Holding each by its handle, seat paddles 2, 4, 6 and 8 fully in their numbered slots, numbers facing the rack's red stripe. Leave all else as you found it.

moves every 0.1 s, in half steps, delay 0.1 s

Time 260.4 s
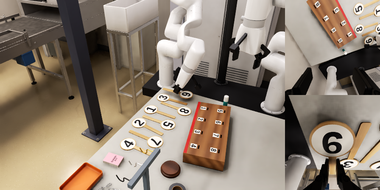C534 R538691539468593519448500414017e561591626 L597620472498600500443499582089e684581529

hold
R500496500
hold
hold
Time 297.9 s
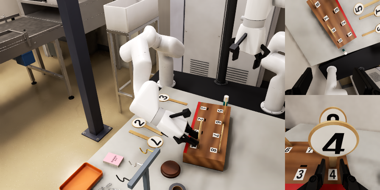C534 R541677426583546468465500406034e496618547 L597620472498600500443499582089e684581529

R489496506505506497500
R478490513511512494500
R469488516516520490500
R475490516520524487500
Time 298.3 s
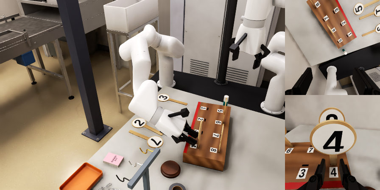C534 R540676427583545467462502407034e495617549 L597620472498600500443499582089e684581529

R479496517524528486500
R477494517524530486500
R479496517524530486500
R479496519524528486500
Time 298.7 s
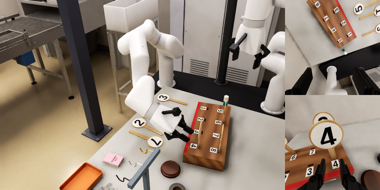C534 R534674431580543458446522419034e494610555 L597620472498600500443499582089e684581529

R477496519526528486500
R475496520524528486500e514468526
R474500522524528486500e516468527
R474500522524530486500e514470526
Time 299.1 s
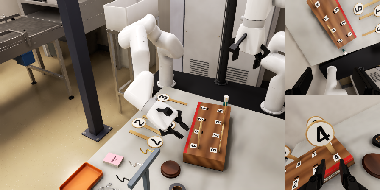C534 R530673434575543450434541437034e495604560 L597620472498600500443499582089e684581529

R472498522526530488500e512472528
R474498524526528488500e514472528
R474498524524528486500
R472500526524528486500
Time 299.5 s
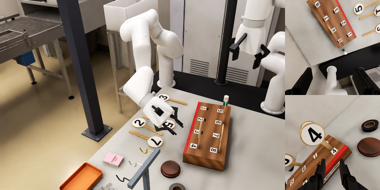C534 R524673439568546443428557460034e498598566 L597620472498600500443499582089e684581529

R472502526524528486500
R474500526524528486500
R471502528526530486500
R471502528524530486500
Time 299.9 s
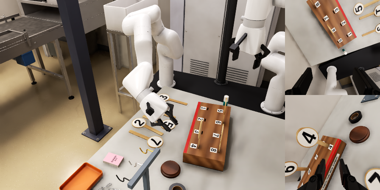C534 R519673444562548439429568482034e501593571 L597620472498600500443499582089e684581529

R476500527524528487500
R473504528524528486500
R471502528524528486500
R473504528524528486500
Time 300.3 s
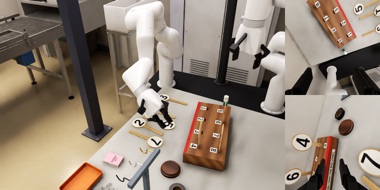C534 R514674449554554435435576509034e506589576 L597620472498600500443499582089e684581529

R474504526526528488500
R474504526526528488500
R474504526524528486500
R478506527524528486500
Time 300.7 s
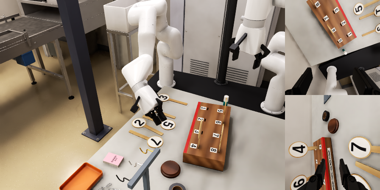C534 R507674456546561435449578537034e510587579 L597620472498600500443499582089e684581529

R478506527524530486500
R478506527524530486500
R476506525524528486500
R478510525526528486500
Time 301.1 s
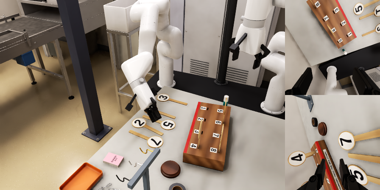C534 R503675461540567437468574559034e514585582 L597620472498600500443499582089e684581529

R478508523526528486500
R480508523524528486500
R478510523524530487500
R483510522524528487500
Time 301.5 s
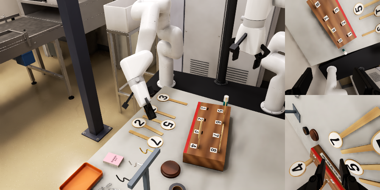C534 R498677466535574442489564576034e515584584 L597620472498600500443499582089e684581529

R485508518524528486500
R483512520524528486500
R485512518524530486500
R489512517526528486500
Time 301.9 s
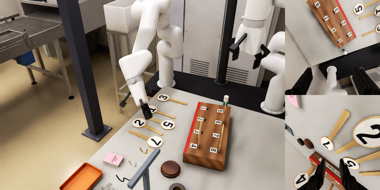C534 R495679470531580449511550586034e516584585 L597620472498600500443499582089e684581529

R490512515526528486500
R488512512524528486500
R492514511524530486500
R493514509524530486500
